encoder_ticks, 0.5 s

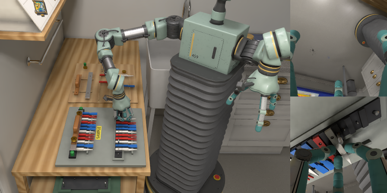R joints 77 48 -102 104 -116 85 49, 413 -232 851, -20 11 -97, -92 31 22, 18, tips 0 -14 145, 18 11 147, -14 7 146. L joints 131 46 -114 75 -112 130 -111, 511 367 1260, 0 0 -100, 0 -100 0, 142, tips 0 82 147, 71 -41 147, -71 -41 147. Torso joints 423. Base. Camera 1352 494 1818, -69 -45 -57, -59 81 7
2920,2592,886,3232,729,3019,2608,18,0,-14,145,18,11,147,-14,7,146,3542,2570,747,2901,772,3532,783,142,0,82,147,71,-41,147,-71,-41,147,423,0,0,2048

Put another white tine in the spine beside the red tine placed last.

2950,2626,886,3273,735,3042,2592,25,0,-22,147,20,11,147,-16,8,146,3543,2570,747,2901,772,3532,783,142,0,82,147,71,-41,147,-71,-41,147,423,0,0,2048
